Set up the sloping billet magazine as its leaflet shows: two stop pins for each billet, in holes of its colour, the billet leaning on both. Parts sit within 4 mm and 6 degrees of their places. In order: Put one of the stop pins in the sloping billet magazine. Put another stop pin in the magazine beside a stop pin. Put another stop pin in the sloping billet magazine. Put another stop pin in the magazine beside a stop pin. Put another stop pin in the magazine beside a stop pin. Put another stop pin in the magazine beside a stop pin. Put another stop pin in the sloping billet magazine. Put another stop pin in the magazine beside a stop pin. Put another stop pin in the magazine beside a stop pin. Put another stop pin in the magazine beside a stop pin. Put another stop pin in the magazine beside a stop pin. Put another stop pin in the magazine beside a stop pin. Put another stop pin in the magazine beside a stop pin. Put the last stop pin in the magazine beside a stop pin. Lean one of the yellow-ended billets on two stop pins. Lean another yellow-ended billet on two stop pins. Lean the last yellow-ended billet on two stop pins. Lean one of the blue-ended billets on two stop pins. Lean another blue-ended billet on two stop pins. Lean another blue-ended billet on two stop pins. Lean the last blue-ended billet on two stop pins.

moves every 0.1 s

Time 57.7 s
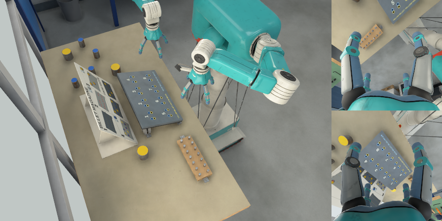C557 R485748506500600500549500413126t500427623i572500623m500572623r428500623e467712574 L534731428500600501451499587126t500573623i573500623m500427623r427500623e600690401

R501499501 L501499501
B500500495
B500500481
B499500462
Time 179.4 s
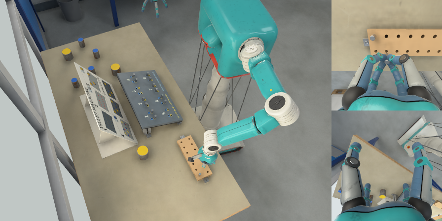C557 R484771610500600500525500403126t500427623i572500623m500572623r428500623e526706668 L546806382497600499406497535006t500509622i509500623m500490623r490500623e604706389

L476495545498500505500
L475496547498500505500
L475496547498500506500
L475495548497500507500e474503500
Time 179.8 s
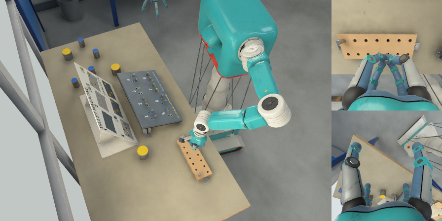C557 R484771610500600500525500403126t500427623i572500623m500572623r428500623e526706668 L534804403488599495407491535006t500509622i509500623m500490623r490500623e597707388

L475494548497500507500
L475493548497500506500
L476493547498499506500
L476492548498499507500
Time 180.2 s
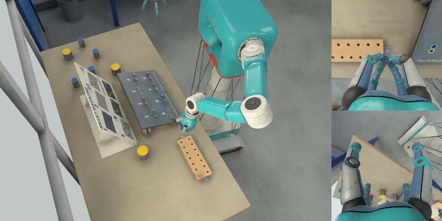C557 R484771610500600500525500403126t500427623i572500623m500572623r428500623e526706668 L523802424479597491408484535006t500509622i509500623m500490623r490500623e583710388

L476492548497500506500
L475492548497500506500e451510515
L476492548498500506500e451508519
L478493544499500504500e454508523
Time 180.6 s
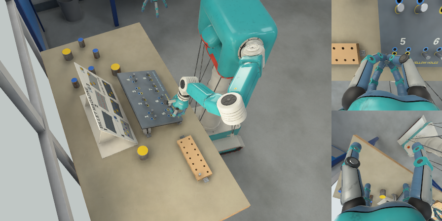C557 R484771610500600500525500403126t500427623i572500623m500572623r428500623e526706668 L511799445471595487410478537006t500509622i509500623m500490623r490500623e562714394

L481495538499500503500
L486500526499500502500
L490502515499500502500
L495503507
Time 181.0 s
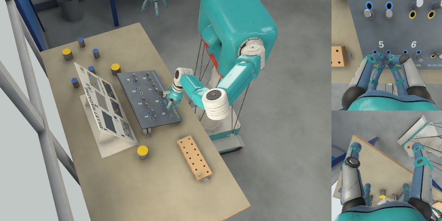C557 R484771610500600500525500403126t500427623i572500623m500572623r428500623e526706668 L505799454469594486410476537006t500509622i509500623m500490623r490500623e549718402

L498502503
L500501501
hold
L501500500
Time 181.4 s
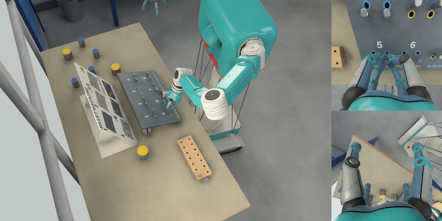C557 R484771610500600500525500403126t500427623i572500623m500572623r428500623e526706668 L505800455469594486410476537006t500509622i509500623m500490623r490500623e548719402

hold
hold
hold
L500499501
L500500500501500500500
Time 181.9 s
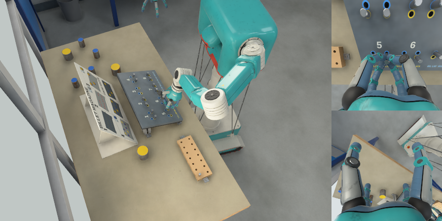C557 R484771610500600500525500403126t500427623i572500623m500572623r428500623e526706668 L505800455469594486410476537006t500509622i509500623m500490623r490500623e548719402

L499502500
L499504499
L499505499
L499504499
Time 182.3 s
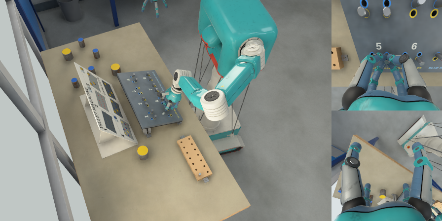C557 R484771610500600500525500403126t500427623i572500623m500572623r428500623e526706668 L504803455469594487410475537006t500509622i509500623m500490623r490500623e548720402

L499502500
hold
hold
hold
L500501500
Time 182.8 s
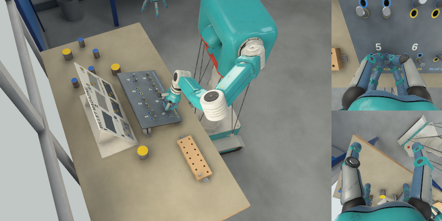C557 R484771610500600500525500403126t500427623i572500623m500572623r428500623e526706668 L504803455469594486410475537006t500509622i509500623m500490623r490500623e548721403

L499504499
hold
L500501500t500490494i483499489m499518489r519499488
Lt500496498i494500497m500507497r507500497
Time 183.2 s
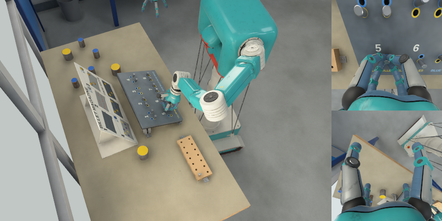C557 R484771610500600500525500403126t500427623i572500623m500572623r428500623e526706668 L503805454469594487410475537006t500509622i509500623m500490623r490500623e547722403

Lt500501500i501500500m500499500r499500500
L500499500t500502500i502500500m500498500r498500500
Lt500503500i503500500m500497500r497500500
Lt500504500i503500500m500496500r496500500
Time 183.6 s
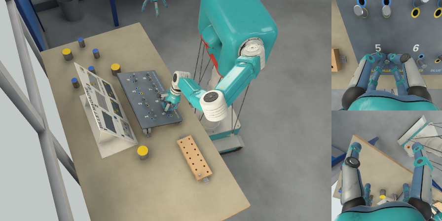C557 R484771610500600500525500403126t500427623i572500623m500572623r428500623e526706668 L503805454469594487410475537011t500512623i512500623m500487623r487500623e547722403

Lt500505500i506500500m500495500r495500500
hold
L502495501
L504489501
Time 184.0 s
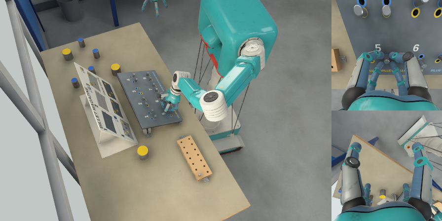C557 R484771610500600500525500403126t500427623i572500623m500572623r428500623e526706668 L503804454469594487410475537021t500517623i517500623m500483623r483500623e547722403

L506486499t500501501
L508488495500500499500
L510492485e514490491
L512498473501500498500e525490484
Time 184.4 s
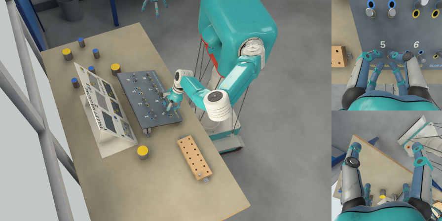C557 R484771611500600500525500403126t500427623i572500623m500572623r428500623e526706668 L506800451469594487410476537022t500518624i518500623m500482623r482500623e551718400

L515503462502500497500e534492481
L518506455502500495500e539490480
L520506451502500495500
L520506450502500495500
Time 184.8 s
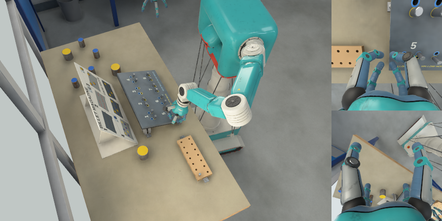C557 R484771610500600500525500403126t500427623i572500623m500572623r428500623e526706668 L514802433475596490409480536022t500518624i518500623m500482623r482500623e568713392

L520505450502500494500
L520504450503500493500
L520503451503500493500
L519502451503500494500
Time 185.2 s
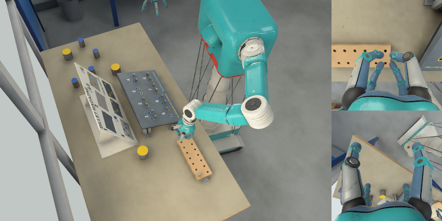C557 R484771610500600500525500403126t500427623i572500623m500572623r428500623e526706668 L523805411484599494407488535022t500518624i518500623m500482623r482500623e585710388

L520501451502500494500
L521500451502501494500
L520499451503501494500
L520499451503500495500
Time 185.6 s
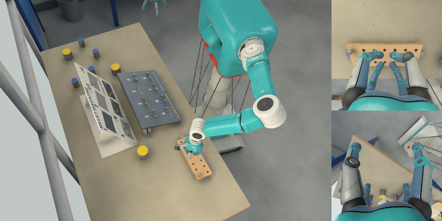C557 R484771610500600500525500403126t500427623i572500623m500572623r428500623e526706668 L532805389493600498406494535022t500518624i518500623m500482623r482500623e594708388

L519500454502500496500
L518501459501500496500
L513503468501500497500
L508505479e495502500
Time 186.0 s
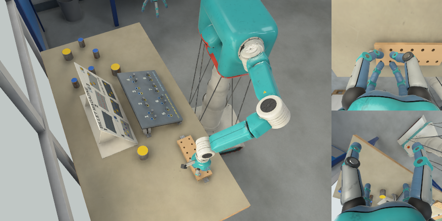C557 R484771610500600500525500403126t500427623i572500623m500572623r428500623e526706668 L540806371498600500406498534022t500518624i518500623m500482623r482500623e597709387

L504506490
L502503496
L502502498
hold
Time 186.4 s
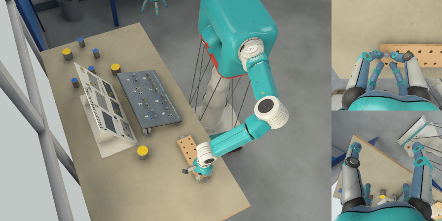C557 R484771610500600500525500403126t500427623i572500623m500572623r428500623e526706668 L541809368499600500406499534022t500518624i518500623m500482623r482500623e595710387

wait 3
L501499500
hold
hold
L500504500500501499500
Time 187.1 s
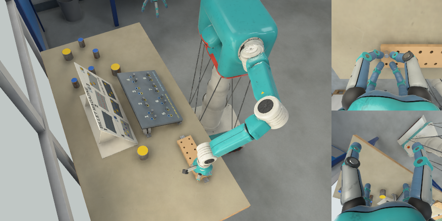C557 R484771610500600500525500403126t500427623i572500623m500572623r428500623e526706668 L541809368499600500406499535022t500518624i518500623m500482623r482500623e595710387

L501510500t500495500i496500500m500504500r505500500
L501512500t500494500i495500500m500505500r506500500
L501510500t500494500i495500500m500505500r506500500
L500505501t500494500i495500500m500506500r506500500
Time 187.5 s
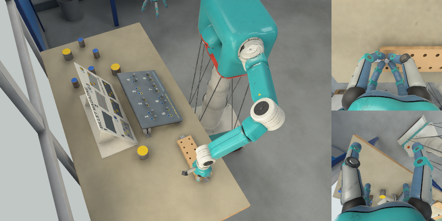C557 R484771610500600500525500403126t500427623i572500623m500572623r428500623e526706668 L541814368500600500406500535012t500512624i513500623m500487623r488500624e593712387

Lt500494500i495500500m500506500r506500500
Lt500499499i494500499m500502499r507500499
Lt500495497i495500497m500506496r507500496
L501498499t500489493i486500491m500516490r515500490
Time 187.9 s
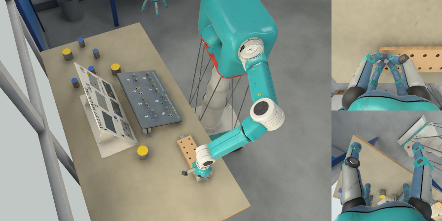C557 R484771610500600500525500403126t500427623i572500623m500572623r428500623e526706668 L541814368500600500406500535008t500510624i511500624m500488623r490500624e592713387

L501491500t500483490i478500485m500524485r523500484
L500483500t500482489i476500484m500525484r524500483
L499482503
L498486508t500484490
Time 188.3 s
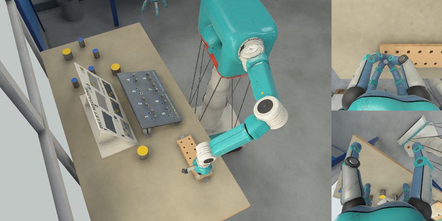C557 R484771610500600500525500403126t500427623i572500623m500572623r428500623e526706668 L541808369499600500406499535006t500508623i511500623m500489623r491500623e595710387

L494491520499500501500
L489494532498500503500i476500484
L485496542498500505500
L482497548498500505500
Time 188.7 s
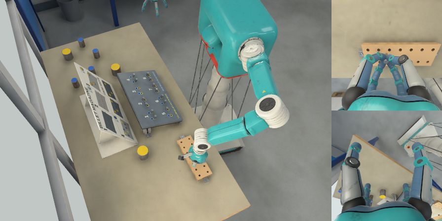C557 R484771610500600500525500403126t500427623i572500623m500572623r428500623e526706668 L535806384494600498407496535006t500508623i511500623m500489623r491500623e596708388

L480497551497500506500
L480496551497500507500e484500501
L480494552497500508500e479500502
L481492551497499507500
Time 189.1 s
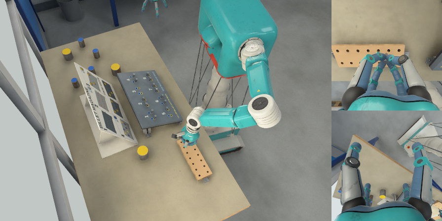C557 R484771610500600500525500403126t500427623i572500623m500572623r428500623e526706668 L525805407484598493408488536006t500508623i511500623m500489623r491500623e589709388

L482491550498499507500
L481490550498500508500
L481489551497500507500
L481489551497499506500
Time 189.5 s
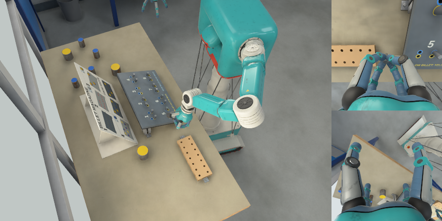C557 R484771610500600500525500403126t500427623i572500623m500572623r428500623e526706668 L516801429474596489409480537006t500508623i511500623m500489623r491500623e576712390

L482491547498499506500e458508514
L485493541499500505500e461505516
L489497530e471506513
L492500519500500501500
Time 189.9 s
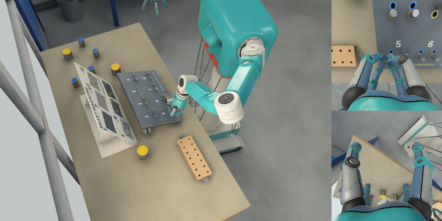C557 R484771611500600500525500403126t500427623i572500623m500572623r428500623e526706668 L510799445469594487410476537006t500508623i511500623m500489623r491500623e559714395

L496502509i476499483m501525483r523499484
L498502504
hold
L500500500
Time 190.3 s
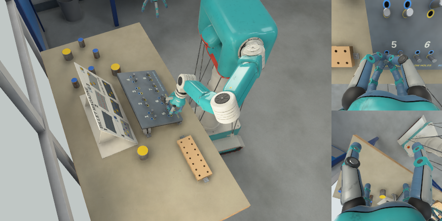C557 R484771610500600500525500403126t500427623i572500623m500572623r428500623e526706668 L509800446469594487410476537006t500508623i510500623m500489623r491500623e556716397

hold
Li476499483m501525483r523499484
Li476499483m501525483r523499484
Li476499483m501525483r523499484
Li476499483m501525483r523499484
Li476499483m501525483r523499484
Li476499483m501525483r523499484
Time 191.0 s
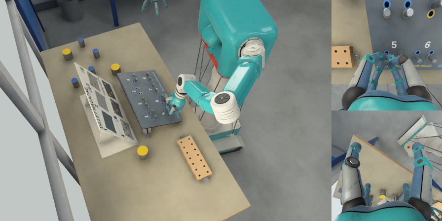C557 R484771610500600500525500403126t500427623i572500623m500572623r428500623e526706668 L509800446469594487410476537006t500508623i510500623m500489623r491500623e556716397

L500499501499500501500i476499483m501525483r523499484
L500500501i476498483m502525483r523498484
L500502500i476498483m502525483r523498484
L499504499i476498483m502525483r523498484
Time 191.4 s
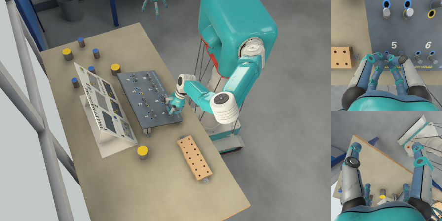C557 R484771610500600500525500403126t500427623i572500623m500572623r428500623e526706668 L508801446469594486410475537006t500508623i510500623m500489623r491500623e556717397

L498505499i476498483m502525483r523498484
L499505500i476498483m502525483r523498484
L500502500i476498483m502525483r523498484
Li476498483m502525483r522498484
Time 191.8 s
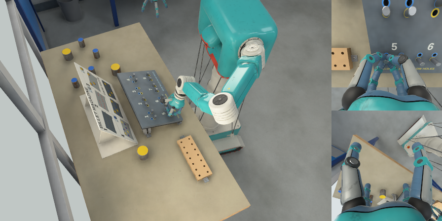C557 R484771610500600500525500403126t500427623i572500623m500572623r428500623e526706668 L508803446469594486410475537006t500508623i510500623m500489623r491500623e555719397

Li476498483m502525483r522498484
Li476498483m502525483r522498484
L500499500t501485490i476498483m502525483r522498485
L500501500t501485490i476498483m502525483r522498485
L499504500t501485490i476498483m502525483r522498485
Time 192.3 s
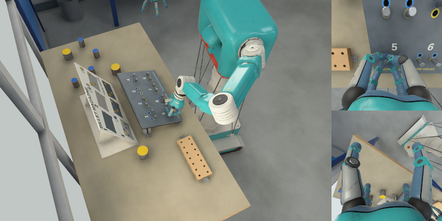C557 R484771610500600500525500403126t500427623i572500623m500572623r428500623e526706668 L508803446469594486410475537006t500508623i510500623m500489623r492500623e555719397

L499503499t501485491i476498483m502525483r522498485
L500501500t501488493i481498488m502520488r517498489
Lt500496498i493499497m501507497r506499497
L501499500t500501500i501500500m500499500r499500500
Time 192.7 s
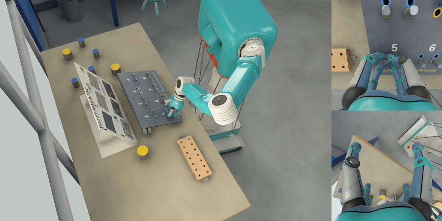C557 R484771611500600500525500403126t500427623i572500623m500572623r428500623e526706668 L507805446468594486410475537007t500509623i511500623m500489623r491500623e555720398

Lt500502500i502500500m500498500r498500500
Lt500503500i503500500m500497500r497500500
Lt500504499i504500499m500496499r496500499
L500499500t500507500i506500500m500494500r493500500
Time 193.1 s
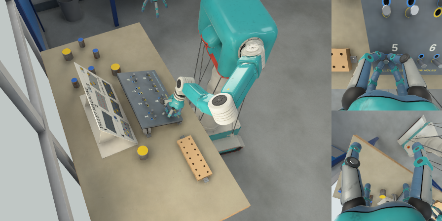C557 R484771610500600500525500403126t500427623i572500623m500572623r428500623e526706668 L507805446469594486410475537013t500512623i514500623m500485623r488500623e555720397

Li504500500m500497500r495500500
hold
L502495501t500501500
L504489502r499500500
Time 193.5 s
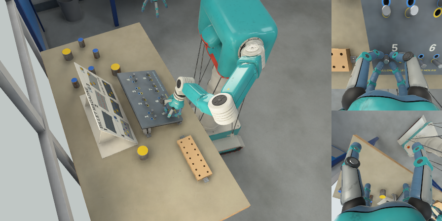C557 R484771610500600500525500403126t500427623i572500623m500572623r428500623e526706668 L507804446469594486410475537022t500518623i518500623m500482623r483500623e555719397

L506483502
L508478502
L508477503e504484500
L506481503
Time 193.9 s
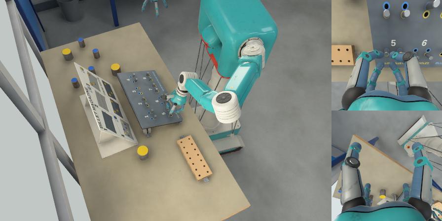C557 R484771610500600500525500403126t500427623i572500623m500572623r428500623e526706668 L510796447468594486411475537022t500518623i518500623m500482623r482500623e557714397

L504488502
L503494501
L501497500
hold
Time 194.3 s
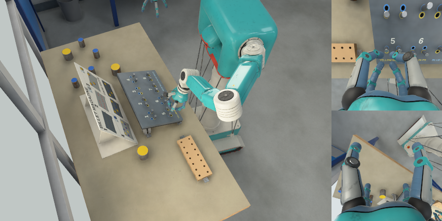C557 R484771610500600500525500403126t500427623i572500623m500572623r428500623e526706668 L511793448468594486410475537022t500518623i518500623m500482623r482500623e558712397

hold
B501500503
B505500512
B510500526
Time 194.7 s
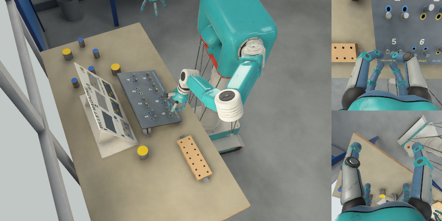C557 R481771608500600500527500404126t500427623i572500623m500572623r428500623e524706667 L512793446469594485410475535022t500518623i518500623m500482623r482500623e559712396

L500500499 B515501541
R499499498 B519502553
R499499498 B523503561
L501499500 B526505563
